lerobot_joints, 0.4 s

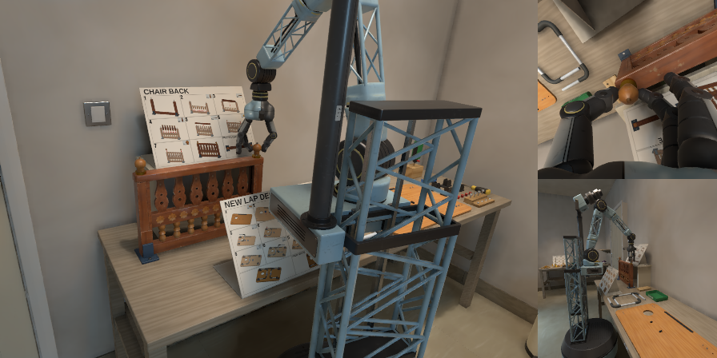R joints -20 9 -4 125 2 46 -55, 517 139 1094, -1 1 -100, 33 94 0, 29, tips 0 -25 177, 30 70 184, 0 27 180, -30 70 184. Torso joints 535. Base. Camera -726 640 1469, 85 -38 -35, -39 -92 6
{"j1.pos": -20.4, "j2.pos": 9.1, "j3.pos": -4.0, "j4.pos": 125.2, "j5.pos": 1.5, "j6.pos": 46.5, "j7.pos": -55.1, "grip.pos": 19, "thumb_x.pos": 0.0, "thumb_y.pos": -25.0, "thumb_z.pos": 176.7, "index_x.pos": 30.3, "index_y.pos": 70.4, "index_z.pos": 184.5, "middle_x.pos": 0.0, "middle_y.pos": 26.9, "middle_z.pos": 180.4, "ring_x.pos": -30.3, "ring_y.pos": 69.9, "ring_z.pos": 183.6, "t1.pos": 534.8, "forward.pos": 0.0, "left.pos": 0.0, "turn_left.pos": 0.0}

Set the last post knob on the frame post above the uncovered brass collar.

{"j1.pos": -20.5, "j2.pos": 9.3, "j3.pos": -3.9, "j4.pos": 125.0, "j5.pos": 1.9, "j6.pos": 46.3, "j7.pos": -54.5, "grip.pos": 25, "thumb_x.pos": 0.0, "thumb_y.pos": -32.5, "thumb_z.pos": 175.7, "index_x.pos": 30.3, "index_y.pos": 66.9, "index_z.pos": 184.5, "middle_x.pos": 0.0, "middle_y.pos": 32.9, "middle_z.pos": 180.4, "ring_x.pos": -30.3, "ring_y.pos": 65.4, "ring_z.pos": 184.1, "t1.pos": 534.7, "forward.pos": 0.0, "left.pos": 0.0, "turn_left.pos": 0.0}
